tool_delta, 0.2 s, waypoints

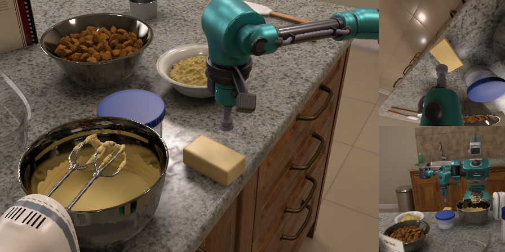R 55 507 692, -1 100 0, -90 0 -43, 40. Camera 603, -1 59 81, 100 1 0

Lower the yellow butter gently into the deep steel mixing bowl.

R501499504500501500500
